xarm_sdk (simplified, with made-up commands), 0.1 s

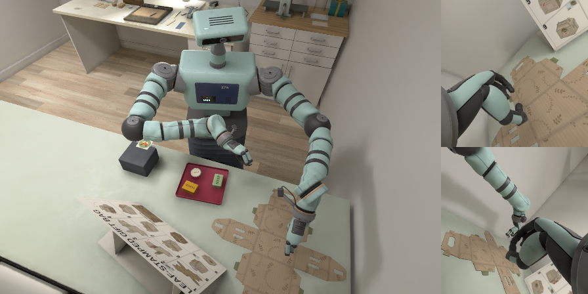R 470 130 152, 46 45 -77, 63 44 64, 0, tips 15 33 90, 17 42 91, 5 36 58. L 728 248 103, 0 0 -100, -96 28 0, 16, tips 14 -19 90, 14 -60 91, 5 -37 62. Base. Camera 998 28 872, -65 0 -76, -3 100 2
right.set_servo_cartesian([470.5, 130.0, 152.0, 140.2, -5.0, 129.0])
right.set_gripper_position(0)
right.move_thumb(14.5, 32.7, 90.2)
right.move_index(16.6, 42.1, 91.1)
right.move_middle(5.5, 36.5, 57.7)
left.set_servo_cartesian([728.0, 247.6, 102.9, 179.9, -0.1, -106.2])
left.set_gripper_position(173)
left.move_thumb(13.5, -19.2, 90.4)
left.move_index(14.2, -59.8, 91.2)
left.move_middle(5.1, -36.7, 62.4)
base.move(0.0, 0.0, 0.0)

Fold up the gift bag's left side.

right.set_servo_cartesian([469.7, 129.3, 152.5, 140.2, -5.0, 129.0])
right.move_thumb(14.7, 34.3, 89.3)
right.move_index(17.0, 40.0, 89.8)
right.move_middle(5.5, 36.5, 57.6)
left.set_servo_cartesian([727.1, 246.7, 103.7, 179.9, -0.1, -106.2])
left.set_gripper_position(174)
left.move_thumb(13.6, -19.1, 90.4)
left.move_index(14.0, -60.2, 91.3)
left.move_middle(5.9, -36.7, 62.5)
base.move(32.2, 15.0, 3.8)
